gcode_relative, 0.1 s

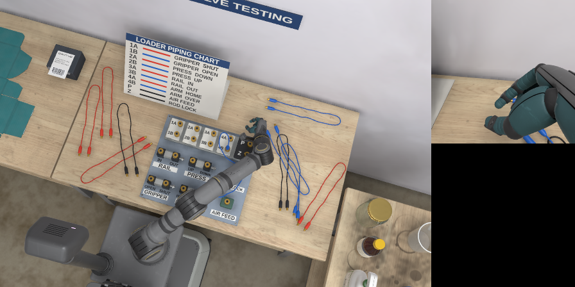R 605 -236 153, 22 57 -79, 94 -35 1, 7, tips 13 26 104, 13 53 106, 5 37 62. Base. Camera -39 -263 1957, 28 7 -96, 29 -96 2

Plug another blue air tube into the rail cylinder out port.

G91 G1 X-2.0 Y-23.8 Z-3.3 A2.6 B-1.5 C-4.7 S6.3
